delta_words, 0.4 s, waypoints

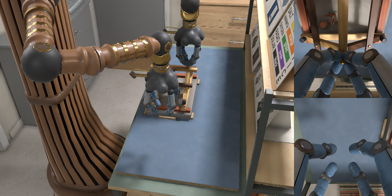R 17 832 1018, 0 100 0, 85 0 53, 42, tips 0 -31 178, 30 0 179, 0 30 179, -31 0 179. L 150 822 1337, 0 100 0, -53 0 85, 7, tips 0 14 179, 14 0 178, 0 -13 179, -13 0 179. Base. Camera 1052, -3 61 79, 100 5 0

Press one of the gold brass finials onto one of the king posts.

R right 0 open 1t500500500i500500500m500500500r500500500 L down 2 close 7t500494497i492500495m499510495r508501496 B500500500
